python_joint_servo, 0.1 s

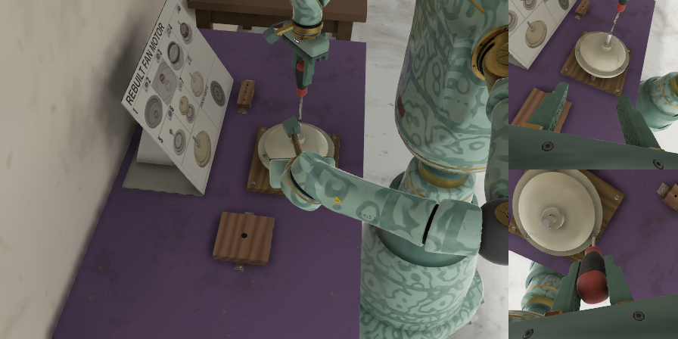R joints 76 29 -78 119 120 -125 -81, 368 -85 214, 0 0 -100, 53 -85 0, 26. L joints 70 74 -73 107 148 -73 -51, 415 242 258, 0 -76 -64, -100 0 1, 60. Torso joints 381. Base. Camera 529 1022 1090, -3 -68 -73, -100 4 0
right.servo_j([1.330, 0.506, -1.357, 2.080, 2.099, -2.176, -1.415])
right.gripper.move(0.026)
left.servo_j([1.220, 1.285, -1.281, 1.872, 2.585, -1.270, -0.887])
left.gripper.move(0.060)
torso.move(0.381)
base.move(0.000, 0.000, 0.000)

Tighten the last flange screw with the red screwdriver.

right.servo_j([1.404, 0.521, -1.441, 2.080, 2.071, -2.068, -0.942])
right.gripper.move(0.000)
left.servo_j([1.222, 1.284, -1.281, 1.871, 2.586, -1.273, -0.886])
